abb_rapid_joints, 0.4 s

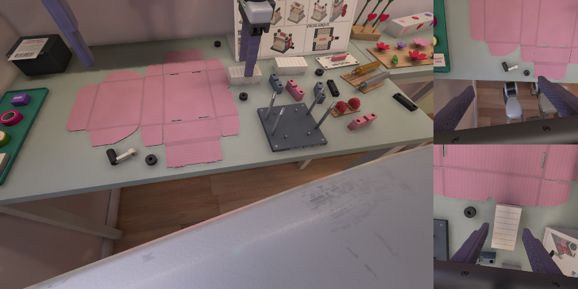R joints 115 31 -126 66 -61 80 -52, 579 -273 57, 0 0 -100, 98 -22 0, 68. L joints 135 30 -106 91 -51 98 -122, 419 135 245, 0 0 -100, 0 -100 0, 128. Torso joints 231. Base. Head -19 57. Camera 136 -23 387, 51 -18 -84, -33 -94 0
T_ROB_R: MoveAbsJ [114.7,30.9,-125.5,66.0,-61.4,79.8,-51.6], vmax, fine, tool0;
T_ROB_R: g_MoveTo 67.6;
T_ROB_L: MoveAbsJ [135.3,29.7,-105.9,90.6,-51.3,98.0,-121.8], vmax, fine, tool0;
T_ROB_L: g_MoveTo 128.0;
Set_torso [231.3];
Set_base [0.0,0.0,0.0];
Set_head [-19.5,57.0];

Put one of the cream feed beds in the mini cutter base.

T_ROB_R: MoveAbsJ [112.0,31.3,-125.8,67.0,-62.8,76.7,-51.0], vmax, fine, tool0;
